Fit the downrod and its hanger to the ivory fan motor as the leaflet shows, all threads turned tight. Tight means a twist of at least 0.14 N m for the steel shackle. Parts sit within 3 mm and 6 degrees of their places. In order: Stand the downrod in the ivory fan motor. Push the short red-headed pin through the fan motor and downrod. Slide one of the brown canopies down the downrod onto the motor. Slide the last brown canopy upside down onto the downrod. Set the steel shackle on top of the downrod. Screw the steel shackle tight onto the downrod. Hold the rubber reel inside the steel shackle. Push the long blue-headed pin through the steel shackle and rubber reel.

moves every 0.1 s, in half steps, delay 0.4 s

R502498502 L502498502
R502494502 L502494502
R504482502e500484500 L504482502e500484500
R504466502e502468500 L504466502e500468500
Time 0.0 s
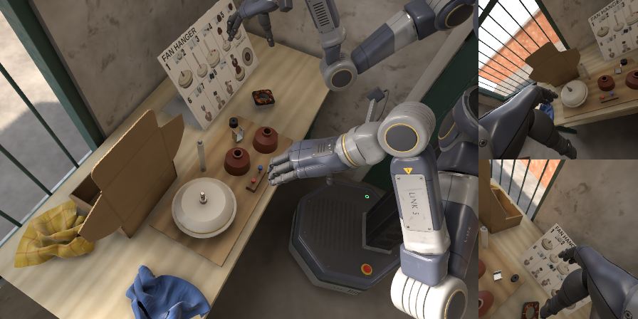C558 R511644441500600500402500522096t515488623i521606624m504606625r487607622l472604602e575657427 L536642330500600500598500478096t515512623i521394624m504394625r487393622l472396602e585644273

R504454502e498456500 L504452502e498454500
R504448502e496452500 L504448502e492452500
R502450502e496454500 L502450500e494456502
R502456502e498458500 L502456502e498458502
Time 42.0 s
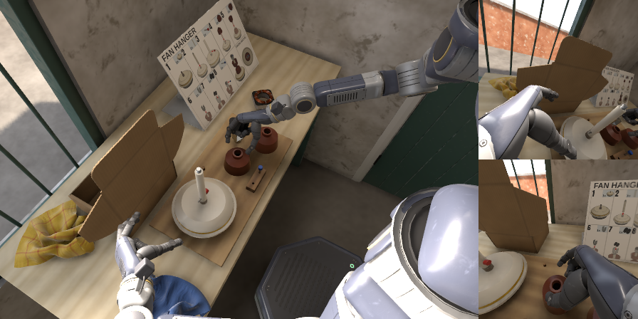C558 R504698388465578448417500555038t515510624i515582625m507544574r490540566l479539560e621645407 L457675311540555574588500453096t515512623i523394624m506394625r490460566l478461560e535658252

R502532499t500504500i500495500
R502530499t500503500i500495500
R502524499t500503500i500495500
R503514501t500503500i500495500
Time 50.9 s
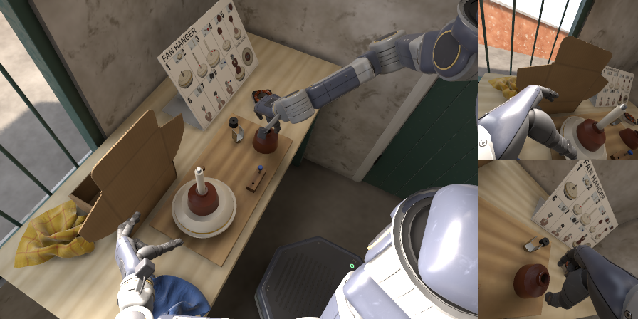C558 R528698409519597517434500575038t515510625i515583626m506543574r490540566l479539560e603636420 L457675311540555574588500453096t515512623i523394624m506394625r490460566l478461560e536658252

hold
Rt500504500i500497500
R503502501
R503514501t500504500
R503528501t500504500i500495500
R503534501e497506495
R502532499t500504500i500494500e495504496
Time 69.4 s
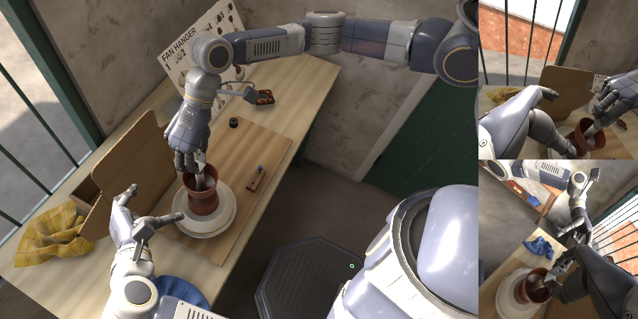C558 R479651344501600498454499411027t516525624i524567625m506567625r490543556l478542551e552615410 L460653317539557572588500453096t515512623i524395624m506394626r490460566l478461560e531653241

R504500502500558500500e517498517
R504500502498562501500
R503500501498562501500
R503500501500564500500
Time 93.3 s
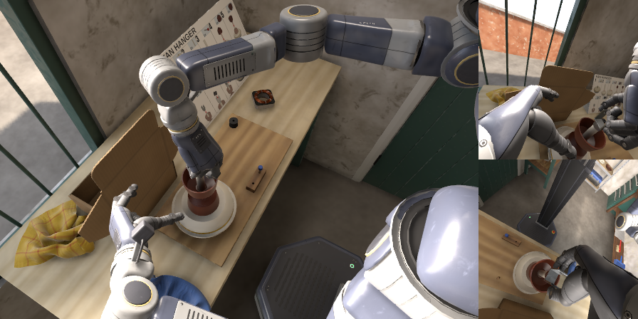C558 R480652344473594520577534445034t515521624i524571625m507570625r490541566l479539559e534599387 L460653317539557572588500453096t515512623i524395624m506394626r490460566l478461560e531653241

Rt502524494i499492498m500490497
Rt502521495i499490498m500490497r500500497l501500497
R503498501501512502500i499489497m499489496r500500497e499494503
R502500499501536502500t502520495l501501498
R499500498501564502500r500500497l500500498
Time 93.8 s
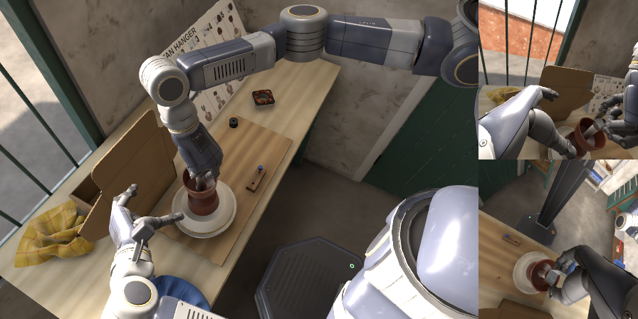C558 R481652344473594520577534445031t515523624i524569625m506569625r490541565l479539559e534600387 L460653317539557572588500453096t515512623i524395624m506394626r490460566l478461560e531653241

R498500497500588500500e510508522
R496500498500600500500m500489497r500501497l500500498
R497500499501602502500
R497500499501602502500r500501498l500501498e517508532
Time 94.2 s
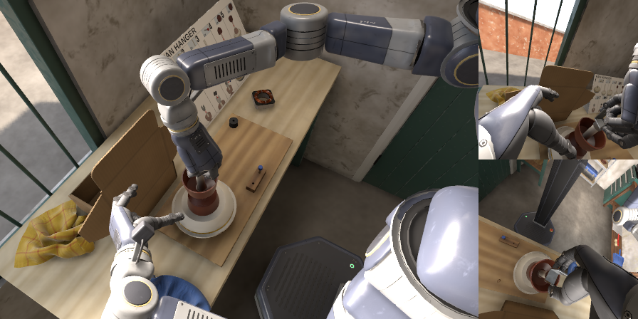C558 R481652343477594525565534432030t515524624i524568625m506569625r490541561l479540555e535600389 L460653317539557572588500453096t515512623i524395624m506394626r490460566l478461560e530653241

R496500501501604502500
R497500502501604502500r500501498l500501498
R498500504500604500500e513500522
R499500506500604500500
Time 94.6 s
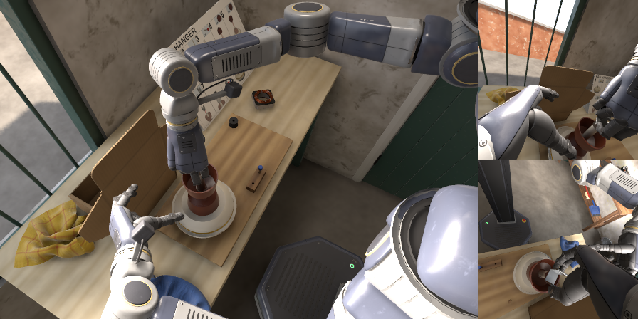C558 R480652343500594534502534406030t515524624i524568625m506568625r490541558l479540553e538602396 L460653317539557572588500453096t515512623i524395624m506394626r490460566l478461560e531653241

R497500507500604500500e504494509
R499500506500604500500
R500500507502604499500e494488495
R503500508501604497500
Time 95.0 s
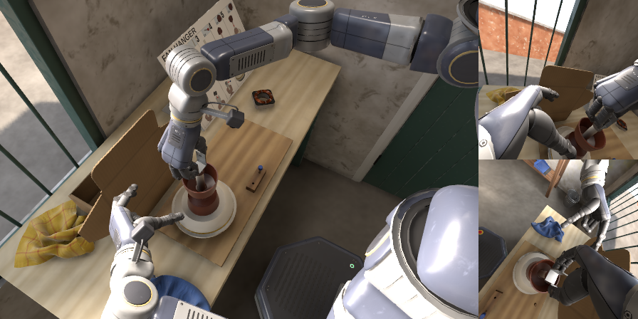C558 R479653343521594527442534426030t515524624i524568625m507568625r490542556l478541551e541602400 L460653317539557572588500453096t515512623i524395624m506394626r490460566l478461560e531653241

R505500507500604500500
R505500504500594500500e489500481
R505500504500576500500
R503500505499550498500
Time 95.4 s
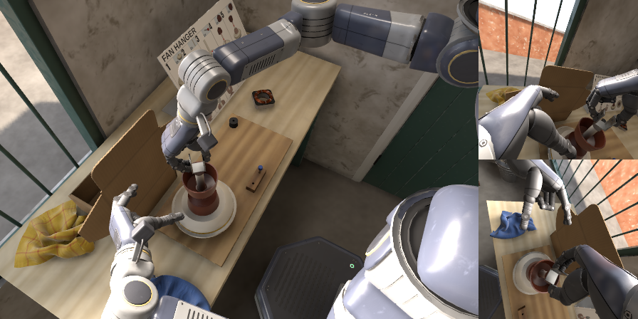C558 R479653344534594501406534499030t515524624i524568625m507568625r490542556l478541551e541601401 L460653317539557572588500453096t515512623i524395624m506394626r490460566l478461560e531653241

R504500502499522498500
hold
hold
Rt502516496i499493498m499492497r500501500l500501500
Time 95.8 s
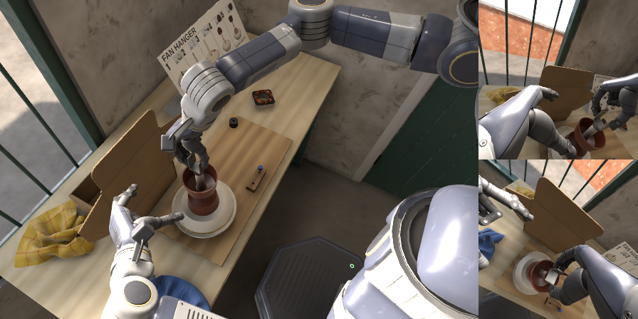C558 R479653344528594482421533552030t515524624i524568625m507568625r490542556l478541551e539601398 L460653317539557572588500453096t515512623i524395624m506394626r490460566l478461560e531653241

Rt501505499i500497499m500497499l500501500
R503500498500498500500t500499500i500501500m500501500r500499500l500499500
R502498499500496500500t500498500i500502500m500502500r500499500l500499500
R503498501500490500500t500498500i500503500m500504500
R503500501497482499500t500497500i500504500m500504500
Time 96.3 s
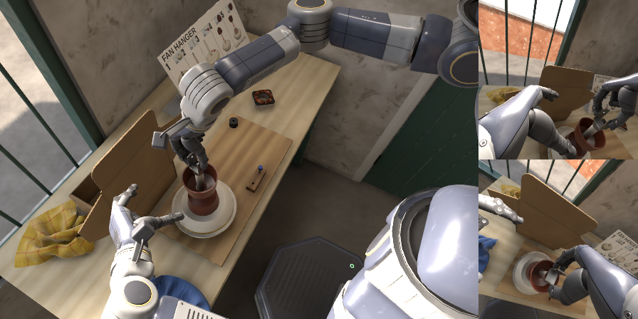C558 R479653344527594479427534559030t515523624i524568625m506568625r490543556l478542551e539601397 L460653317539557572588500453096t515512623i524395624m506394626r490460566l478461560e531653241

R502500499497462499500t500493500i500508500m500509500r500499502l500500503e505496511
R502498496500438500500i500507500r500499506l501499503
R503496493500412500500t500496500i500505500l501498506
R504498492500396500500l501500504e509504513
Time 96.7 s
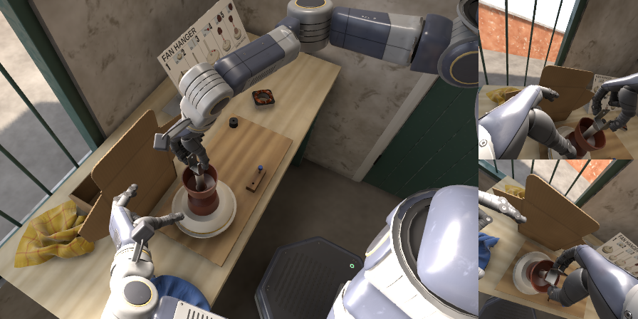C558 R479653344528594481422534553037t515520624i524572625m506572625r490542556l478541551e539601398 L460653317539557572588500453096t515512623i524395624m506394626r490460566l478461560e531653241

R504500495500388500500r500500502l500500503e507502510
R507500495500384500500r500500502l500500502
R507498495498384501500l500499502e499508496
R509498496498386501500r500500502e495504489
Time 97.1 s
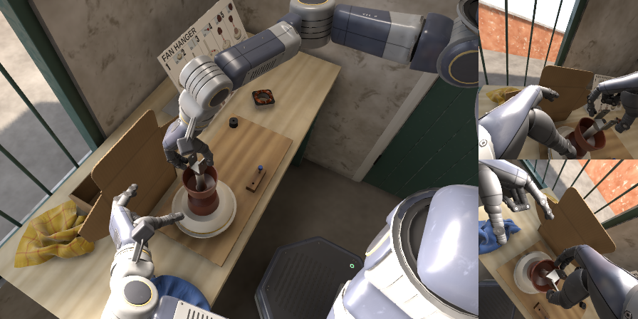C558 R479653343535594501406535498050t515514624i524579625m506580625r490541562l478539556e541601401 L460653317539557572588500453096t515512623i524395624m506394626r490460566l478461560e531653241

R510498498498386501500r500500502l501500501e489502481
R512500499500384500500e483496473
R512498499501384502500r500500501
R511498502501386502500
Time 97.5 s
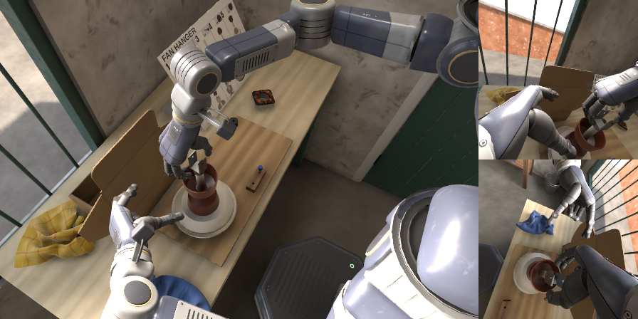C558 R479653343522594527441535427050t515514624i524579625m506580625r490541564l478539559e540602400 L460653317539557572588500453096t515512623i524395624m506394626r490460566l478461560e531653241

R511498505500386500500
R509498506500388500500e483484465
R506498505498408501500e486484473
R506500505500434500500e491492480
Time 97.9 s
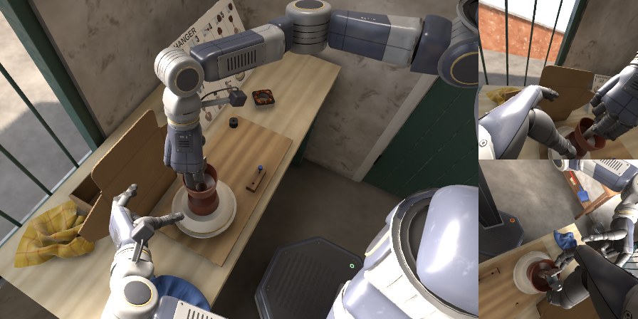C558 R480653343493594534518535408050t515514624i524579625m506580625r491541565l479539559e537601394 L460653317539557572588500453096t515512623i524395624m506394626r490460566l478461560e531653241

R505500504500464500500e494494487
R503498501500488500500
hold
hold
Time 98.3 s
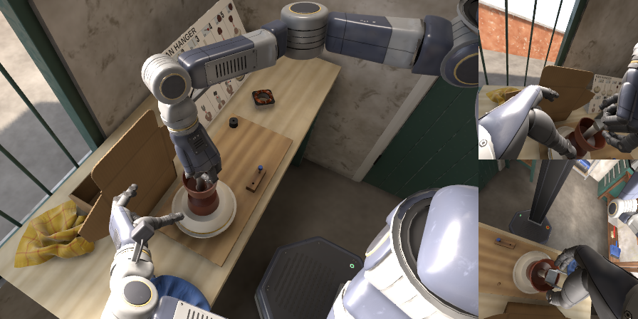C558 R480653344473594522573534440050t515514624i524579625m506580625r491541565l479539559e534599388 L460653317539557572588500453096t515512623i524395624m506394626r490460566l478461560e531653241

Rt500504500i500496500m500496500
Rt500505500i500495500m500495500
Rt500505500m500495500
Rt500504500i500496500m500495500
Rt500504500i500496500m500495500
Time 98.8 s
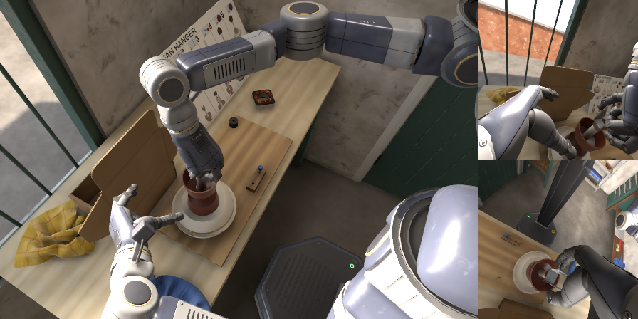C558 R480653344472594520576534445050t515514624i524579625m506580625r491541565l479539559e534598388 L460653317539557572588500453096t515512623i524395624m506394626r490460566l478461560e531653241

Rt500504500i500496500m500495500
Rt500504500i500496500m500495500
Rt500504500i500496500m500500501
Rt500501500i499500500m500499500
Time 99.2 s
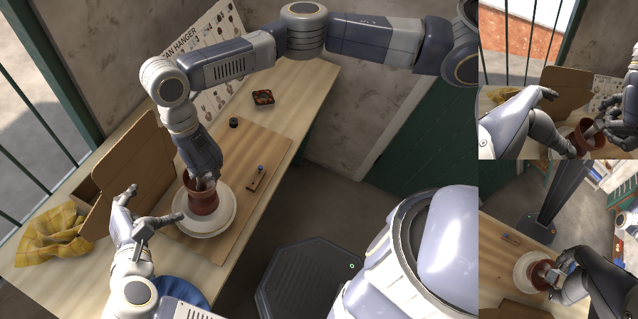C558 R480653344472594520576534444038t515520624i524573625m506573625r491541565l479539559e534598388 L460653317539557572588500453096t515512623i524395624m506394626r490460566l478461560e531653241

Rt501509498i499498499m500496498
Rt501517496i499493498m500491497r499500497l500500497
Rt502522494i499490498m499489496
R504500502500504500500i499490498r500500497
R503500501500524500500m499489496r500500497l501501498
R501498497501550502500i499490498l501501498
